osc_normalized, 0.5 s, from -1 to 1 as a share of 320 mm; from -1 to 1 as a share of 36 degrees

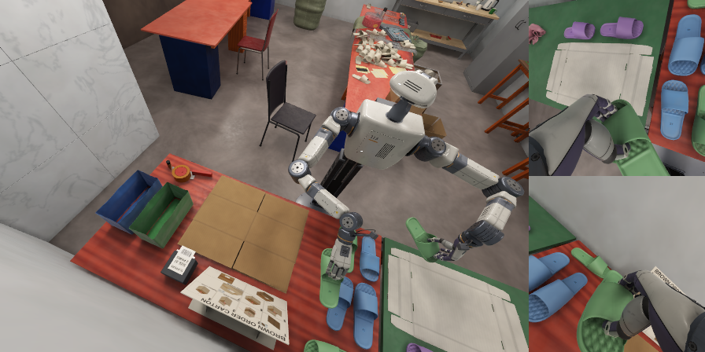R 689 -38 253, 13 2 -99, 98 13 13, 61, tips 16 12 125, 21 88 125, 4 87 125, -13 88 122, -27 86 110. L 435 378 273, -37 -40 -84, -57 -62 54, 50, tips 16 -15 124, 21 -81 125, 4 -79 125, -12 -84 122, -27 -77 109. Base. Camera 1004 -352 1141, -57 -12 -81, -35 93 11

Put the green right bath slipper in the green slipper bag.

[-0.002, 0.000, 0.000, 0.000, 0.000, 0.000, 0.08, 0.000, 0.000, 0.000, 0.000, -0.009, -0.001, 0.000, -0.006, 0.000, 0.001, -0.003, 0.000, 0.000, -0.005, 0.000, 0.000, 0.000, 0.000, 0.000, 0.000, 0.000, 0.26, 0.000, 0.000, 0.000, 0.000, 0.000, 0.000, 0.000, 0.000, 0.000, 0.000, 0.000, 0.000, 0.000, 0.000, 0.000, 0.000, -0.136, -0.013]
